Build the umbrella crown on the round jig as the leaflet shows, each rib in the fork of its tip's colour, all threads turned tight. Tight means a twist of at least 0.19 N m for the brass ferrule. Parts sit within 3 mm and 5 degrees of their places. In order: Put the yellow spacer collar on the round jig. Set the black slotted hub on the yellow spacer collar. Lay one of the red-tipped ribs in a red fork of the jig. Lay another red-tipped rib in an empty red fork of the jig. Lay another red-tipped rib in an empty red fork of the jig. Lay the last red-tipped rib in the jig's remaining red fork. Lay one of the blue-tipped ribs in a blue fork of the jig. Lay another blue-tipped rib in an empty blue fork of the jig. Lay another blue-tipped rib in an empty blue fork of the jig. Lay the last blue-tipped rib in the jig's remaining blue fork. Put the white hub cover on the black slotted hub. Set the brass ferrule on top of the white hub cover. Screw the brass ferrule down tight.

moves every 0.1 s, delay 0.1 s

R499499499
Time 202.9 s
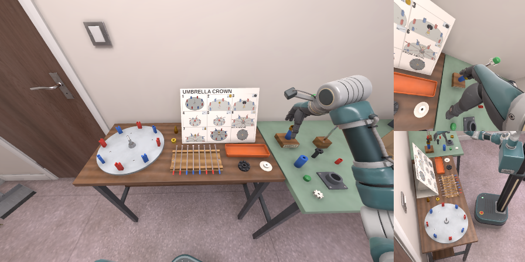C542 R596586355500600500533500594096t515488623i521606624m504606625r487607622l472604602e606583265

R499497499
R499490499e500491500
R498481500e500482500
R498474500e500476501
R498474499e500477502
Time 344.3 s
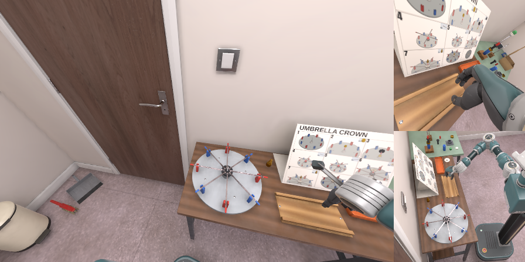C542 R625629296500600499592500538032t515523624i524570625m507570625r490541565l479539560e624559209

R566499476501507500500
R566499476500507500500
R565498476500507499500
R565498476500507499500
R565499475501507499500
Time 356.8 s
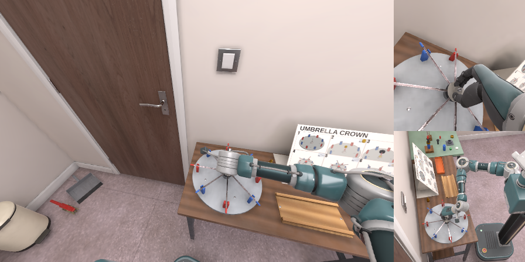C542 R538640338500600500554500584016t515531624i524559625m507564625r490543556l478541551e597573280

Rt500504499i500498499m500497499
Rt500499500i500501500m500501500
Rt500499500
Rt500498500i500502500m500502500
Rt500498500i500502500m500502500
R499500500t500494500i500508500m500506500r500499501l500499501
Rt499491500i500509500r501497503l500499504
Rt499491500r500498506l500499503
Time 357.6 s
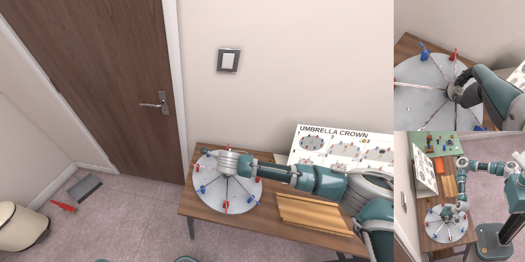C542 R538640338500600500554500584023t516528624i524563625m506568625r490542556l478541551e597573280

Rt499493500i500504500r500500505l501499506
Rt500499500r500500503l501499504
Rt500502500r500500502l501499504
R499499499t500503500r500500502
R499494499r500500502
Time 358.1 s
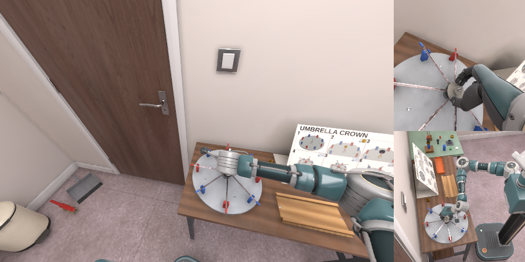C542 R538640338500600500554500584036t515521624i524571625m506572625r490540563l479539558e596573280

R500488500r500500502l500500501e501492501
R504479502500499500500r500500502e505485499
R511475504499498499500
R527477509498495497500
R543485515497492495500
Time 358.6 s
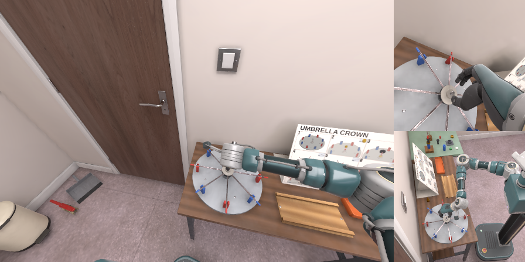C542 R541632339501600499552500585035t515522624i524571625m506572625r490540566l478539560e599568279

R555493520497490494500e523484477
R559497522497489494500e520486478
R559499522497489494500e518490478
R558499521498489494500e515494480
R558500520498489493500e510495486
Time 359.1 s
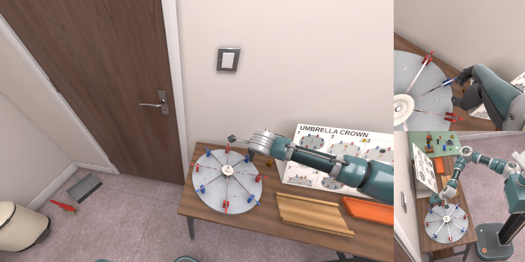C542 R569629350511599495536501593035t515522624i524571625m506572625r490540566l478539560e608561269

R556503520498490493500e508498488
R545513516499492495500e503505495
R531523511500494496500e500511499
R515524505e499511500
R504519501e498510502
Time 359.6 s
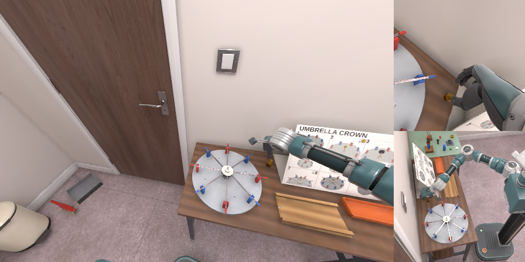C542 R592636358520598495522500598035t515522624i524571625m506572625r490540566l478539560e611561265

R498510499
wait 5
R499499500
hold
hold
hold
R504506497
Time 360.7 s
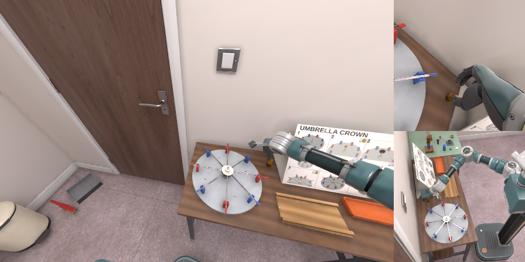C542 R593639358520598496522500598035t515522624i524571625m506572625r490540566l478539560e611563265

R509514495
R514524492
R515529493
R511528494
R505522497
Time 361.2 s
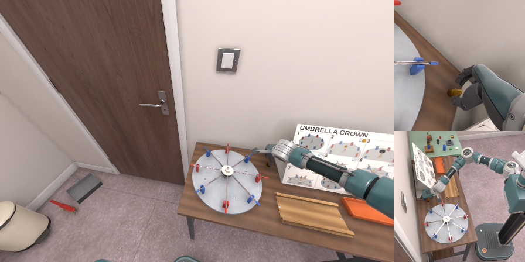C542 R598650356520598496522500598035t515522624i524571625m506572625r490540566l478539560e611568263

R501514499
R500510499
R500504500
Re498499504
hold
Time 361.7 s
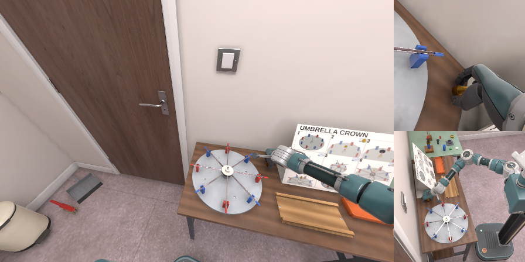C542 R600656355520598496522500598035t515522624i524571625m506572625r490540566l478539560e611572263

hold
hold
R499501499
hold
hold
R499501499
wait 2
R499500499t500504500i500496500m500495500
R499499499
Rt500504500i500495500m500495500
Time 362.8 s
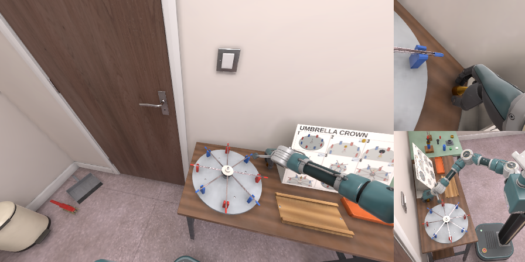C542 R600656356520598496522499598033t515523624i524571625m506571625r490540566l478539560e611571264

Rt500504500i500495500m500495500
Ri500495500m500495500
R499499499t500503500i500495500m500494500
Rt500499500i500495500m500499499
Ri500495500m500500499
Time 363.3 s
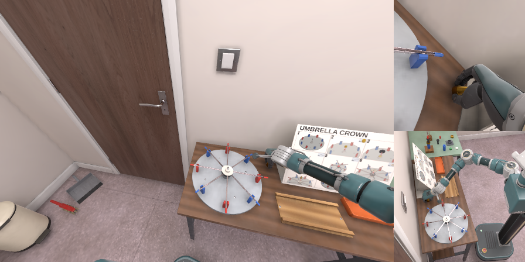C542 R600656356520598496522500598021t515527624i524563625m506564626r490540566l478539560e611571263

Rt500499500i500495500
Rt500503500i500499500m500498500
Rt501511498i499497499m500495499r500500499l500500498
Rt502517496i499495498m499492498r500500497l501500497
Rt501513497i499496498m499494498
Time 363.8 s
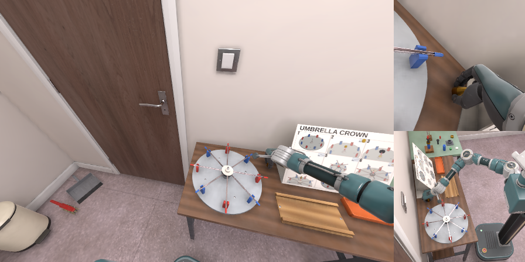C542 R600656355520598496522500598019t515527624i524560626m507563625r490540566l478539559e611571263

Rt501513497i499494498m500492497r500500497l501501497
Rt500512497r500500497
R498498500m500492497l501500498
R497493500r500500497l500500498
R495487500
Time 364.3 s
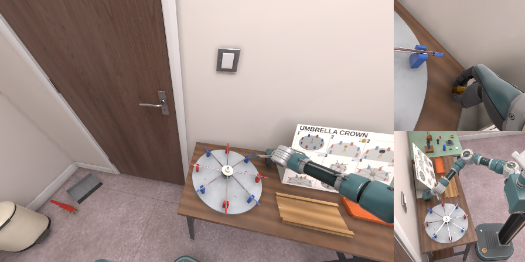C542 R600656355520598496522500598017t516528624i524559625m507562626r490540561l479540555e611571263

R492475501r500501497l500500498
R487465501
R479453502500498500500t500514496m500492497r500501498l500501498e502478502
R472448502500494500500t500516495i499494498m500491496r500501498e501473504
R468456499500483500500t500517495i499493498m500490496
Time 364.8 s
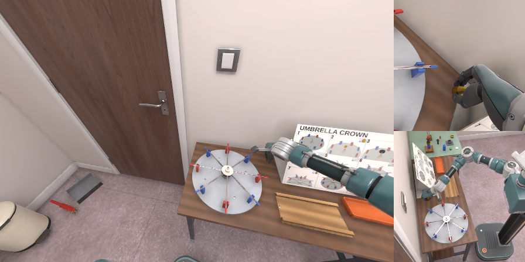C542 R595643356520598496521500598017t516528624i524559625m506562626r490541558l479540552e612565263

R468472494499471500500r499501499l500501499
R471487491499462499500r499501499
R475495490499459499500
R477500490500460500500e505494492
R478500490500462501500
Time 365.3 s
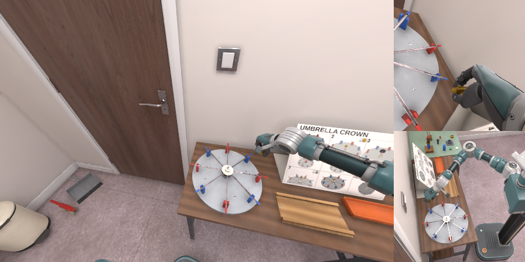C542 R580629354521598505472501596017t516529624i524558625m507562626r490542556l478542551e615557259

R478500491500462500500
R479501490500462500500
R479500490500461500500
R478500490499460500500
R477500490499459500500
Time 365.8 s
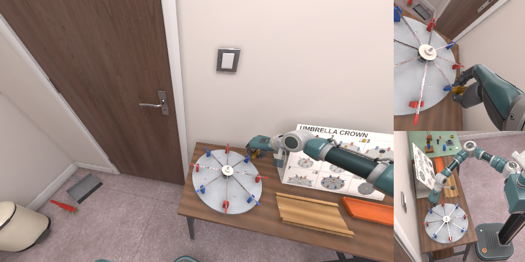C542 R570629350513598517419500559016t516529624i524558625m507562626r490542556l478542551e615559258

R476500490500459500500
R477500490500459500500e486513520
R476500490500458500500e482508526
R477499491500458500500e479506528
R477499491500459500500e476506530
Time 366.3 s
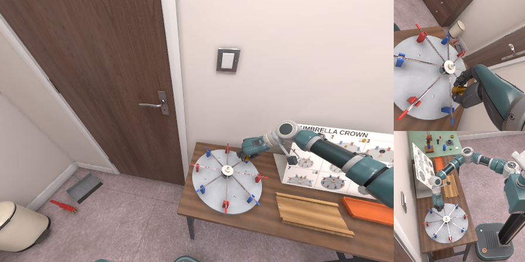C542 R558629345498598521400500492016t516529624i524558625m507562626r490542556l478542551e609566266

R477500491500459499500e474504529
R477500491500459499500e471501531
R477499491500459499500e469499531
R477499491499460499500e467498530
R478500492499462499500e468500525
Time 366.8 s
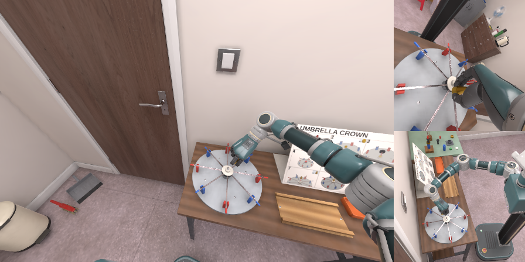C542 R547629341485598515431500428016t516529624i524558625m507562626r490542556l478542551e597568281

R481500493500467500500e471500523
R485502495500475500500t498514496i498495498r500501500e477500516
R490503496500483500500t498511497i499496498m499492496e483500512
R494503497500491499500
Ri499496499
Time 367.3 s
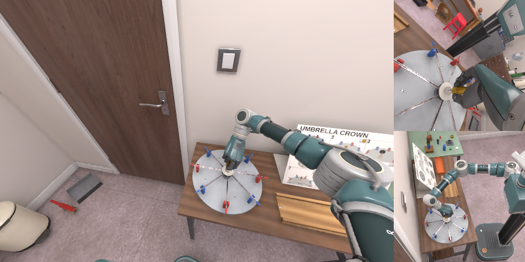C542 R539630338479598505475500403017t515529624i524558625m507562626r490543556l478542551e585567290

hold
R499500500500500500500
hold
hold
hold
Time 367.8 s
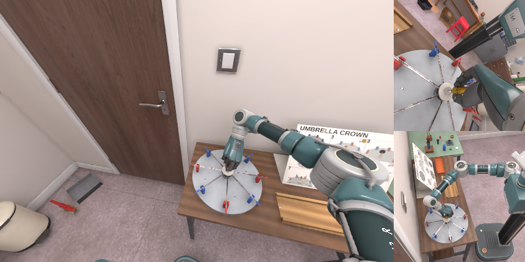C542 R538631338480598504479500402017t514528624i524558625m506562625r490543556l478542551e584567290

R502502499498500498500
R504504500497500497500
R503505500498500497500
R500505500
R498504499
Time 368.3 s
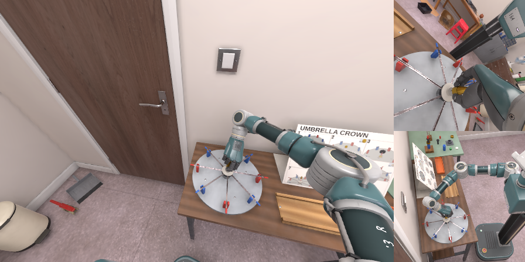C542 R540632338483598502479498402017t514528624i524558625m506562625r490543556l478542551e582568291

R497503498
R497503499
R499503499
hold
hold
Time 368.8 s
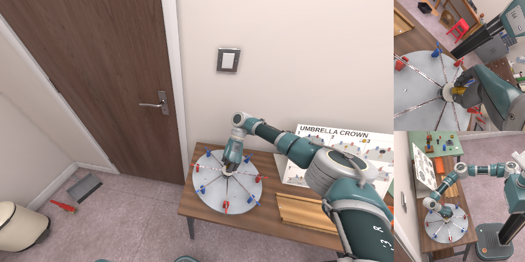C542 R540634337483598502478498402017t514528624i524558625m506562625r490543556l478542551e582569291

hold
R498501499
R498503499
R499505499500501500500
R499505499
R498503499500501500500t500512497
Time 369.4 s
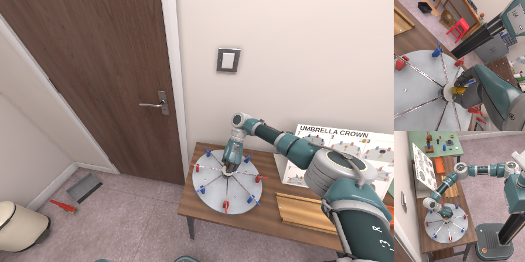C542 R540636337483598502478498402017t515528624i524558625m506562625r490543556l478542551e582570291

R498503499500503500500t500514496m500491497
R498502499500514500500t501516496i499495499
R498502498500527500500t501518495i499495498m499490496e520505487
R498503498500543500500i499494498e533504477
R497503498500554500500
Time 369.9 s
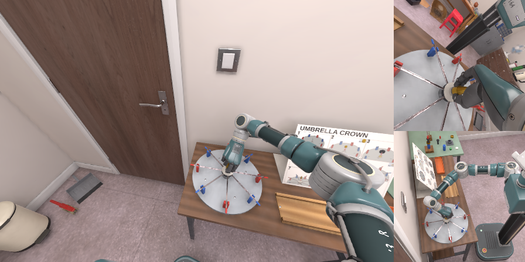C542 R540636338484599505460498408017t514528624i524558625m507562625r490543556l478542551e586571289

R497503499500560500500e544503461
R497503500501560501500
R497502500501557501500e535494462
R497502501501553501500e527485470
R498502502501544501500e517474483
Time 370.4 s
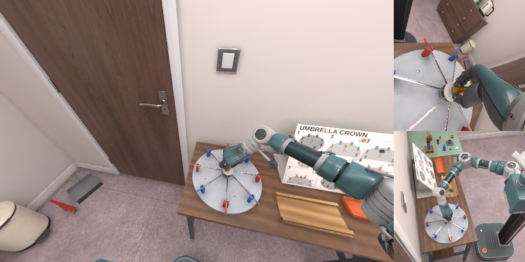C542 R538636338495599516402498480016t515529624i524558625m506563625r490543556l478542551e605570272

R498502502501534501500e508469494
R499502502500526500500e501464503
R499502502500522500500e495462507
R500502502501521500500
R500502502501522500500e494478506
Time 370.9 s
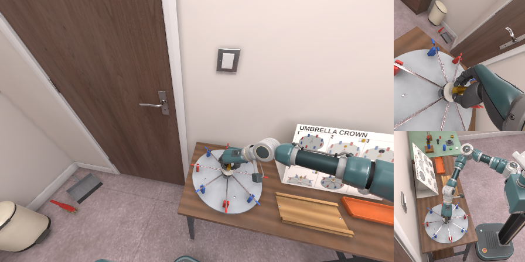C542 R538636338504599516407498537016t515529624i524558625m506562625r490543556l478542551e609553270

R500502502501523500500
R500503502501524500500
R500502503501525500500t499517495
R501502503500526500500
R501502503501526500500
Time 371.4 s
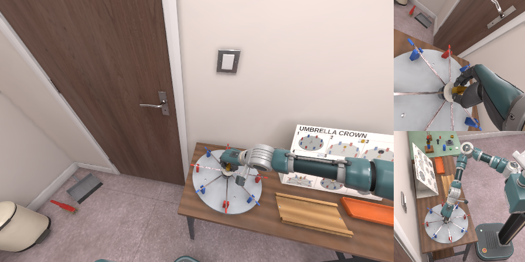C542 R538637338510599513428498569016t515529624i524558625m506562625r490543556l478542551e609553270

R501502503501536500500e494527506
R501502504501550500500
R501502504501560500500e475527527
R502501504501562500500e465524533
R502501503501562500500e460521534
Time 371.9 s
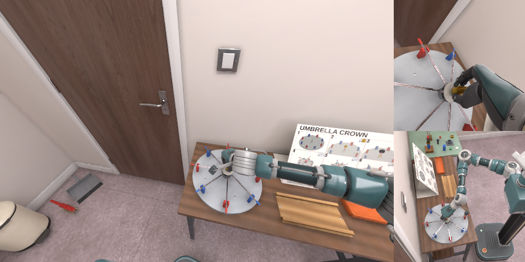C542 R538636339516599503489499599016t515529624i524558625m506562625r490543556l478542551e604566275

R503502502501562500500
R503502501500562500500e456517529
R502502500500562500500e455494531
R502502499499561499500e457474530
R502502498499561499500e459467526
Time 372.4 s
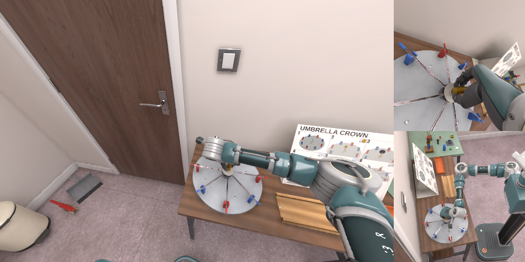C542 R539636339510599487581499558016t514528624i524558625m506562625r490543556l478542551e584572290

R502502497499561500500e465471519
R502502496500560500500e469480515
R500501497500543500500e482490507
hold
R498502497500505500500
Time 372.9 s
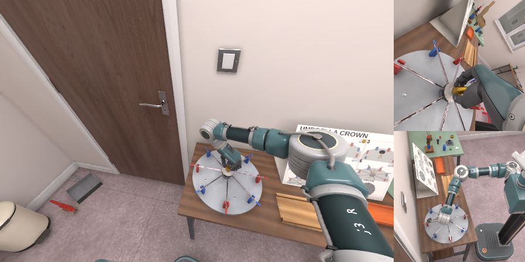C542 R540637339496599484594498466016t514529624i524558625m506562625r490543556l478542551e568560298

hold
hold
R498502498499499500500t500510498i499497499m500494498
Rt500502500i500499500m500499500
Rt500499500i500501500m500501500
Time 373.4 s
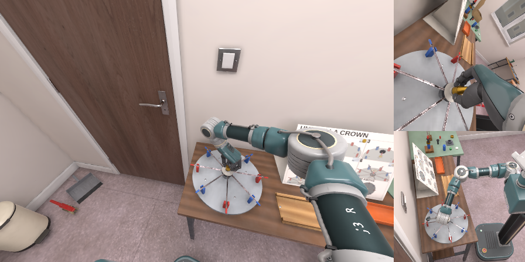C542 R540636339495599484593498462017t514528624i524558625m506563625r490543556l478542551e568559299

R498502497501497500500t500499500i500501500m500501500
R498501497504486502500t500498500i500502500m500502500
R499498498507473505500t500498500i500502500m500502500
R500497499509459507500t500495500i500509500m500506500r500498502l500499502e529480488
R500497499508448509500t501497500i500510499m500505500r500497504l500499503
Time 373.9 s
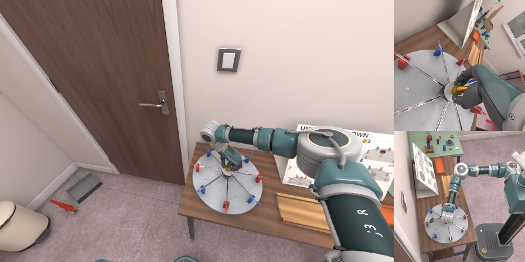C542 R540636338494599488599504487023t514526624i524562626m506566625r490543556l478542551e572557297

R500497500506443511500t501499500i499508499m500503500r500498507l501497504e540479478
R500497500504442511500i499502500l501499505
R499498501501442508500r500500503
R498499501499441504500r500500502l500500503e529491477
R498499502498441501500r500500502
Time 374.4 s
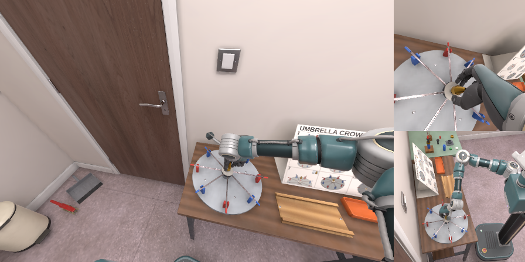C542 R539636338488598486563519575031t515524624i523570626m506570625r490541563l478539557e591549286

R497499502498441500500r500500502l500500502
R498500501498445499500r500500502e513494487
R498500500498448499500l501500501e505488493
R497500500499452499500
R497499500499455500500
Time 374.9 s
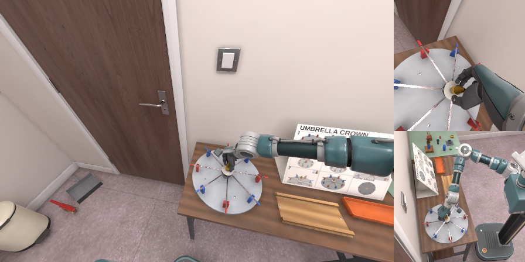C542 R539635338506597479473522594031t515524624i523570626m506570625r490540566l479539559e598544279

R498500499499457499500
R498500498500457499500e507525497
R497500497500455500500
R499500497499452500500
R499500497500447500500
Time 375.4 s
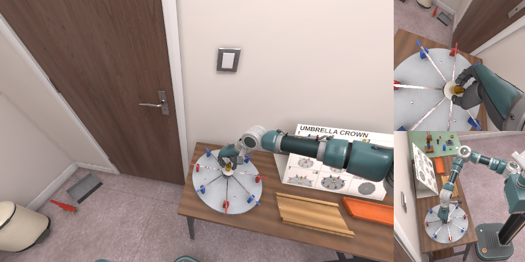C542 R538635338519598489416522550031t515524624i523570626m506570625r490540566l479539559e601551278

R498501496500443501500e491545507
R499500496500441501500
R501501496499440501500
R500499498499440501500e474505521
R499500497498440501500
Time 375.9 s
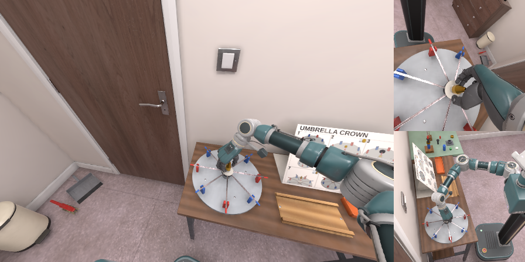C542 R538636338518598509412520456031t515524624i523570626m506570625r490540566l479539559e596566282

R500499498498440501500e471496521
R501499498498440500500e472492519
R502499500499440500500e474490517
R501500500499440499500
R501500500499441499500e482489511
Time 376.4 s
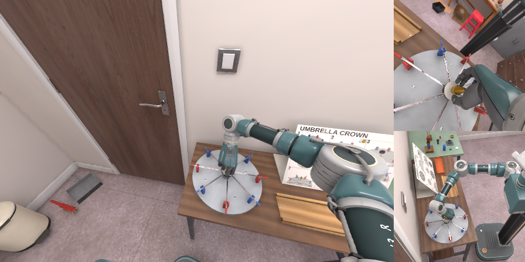C542 R539636337500599516493516402031t515524624i523570626m506570625r490540566l479539559e583565291

R500499500499448498500
R500498500500468499500
hold
R500500500
hold
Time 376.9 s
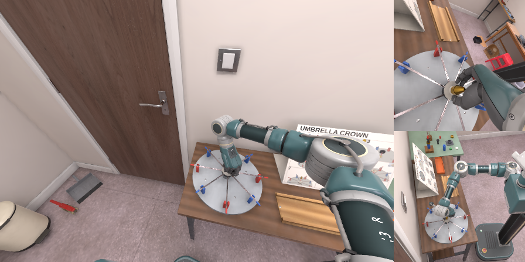C542 R539635337492599513550516415031t515524624i523570626m506570625r490540566l479539559e578560294

hold
Rt500501500i500498500m500499500
Rt500505500i500494500m500495500
hold
R499499499500501500500t500505500i500494500m500495500
Rt500502500i500499500m500499500
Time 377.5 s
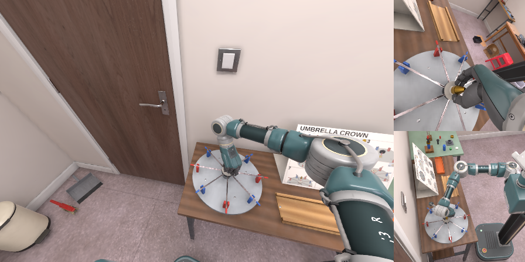C542 R539636338492599513549516414023t515527625i523565626m506565625r490540566l479539559e578561294

Rt501510497i500496498m500497498r500500498l500500499
R499500499500501500500t502518494i499492497m500494497r500500497l500500497
R499500499500503500500m500494497l501500497
R499499499500513500500t502520493i499492497m500493497r500500497
R499499498500526500500t502522492i498490497m500491497r500500497l501501498
R498499498500542500500t502524491i498489496m500490496l500500498e507507495
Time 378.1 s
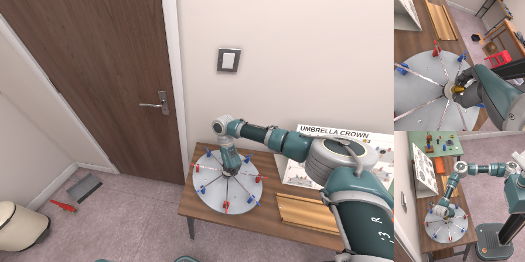C542 R539636338493599514542516411018t515530624i524562625m506563624r490540563l479539557e579561294

R498500498500554500500t503526491i498488497m500489496r500500497l500500498
R498500499500559500500t503525491l500500498e517509489
R498500499500560500500t503524491i498489496m499490496r500501497l500501498
R497500500501561500500t504522493i498491497m499491497l500501498e527505482
R498500500501561501500t505519494i498493497m499492497r500501498l500501498
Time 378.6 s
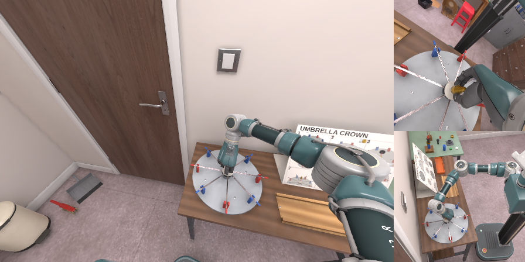C542 R539636338507599514459515410017t513530624i524561625m506563624r490540559l479540553e585565290

R498500501501561501500t505518495i499494498m500493498r500501498e530499478
R498500502501561501500t504517495l500501499
R499500502501561500500t504516495r500501499
R500500502501560500500r499502499e524488478
R500500502501554500500e517479484
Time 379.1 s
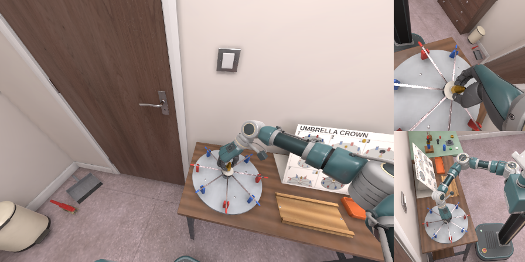C542 R538635338516599501402516491018t515530624i524562625m506563625r490542556l478541551e599565279

R500500502501549501500e511474490
R500500502501545501500t502517495i498491498m500492497
R500499502501542500500t501515495i498492497m500493497e501475498
R500499502501540500500
R500499502501540500500t501516495
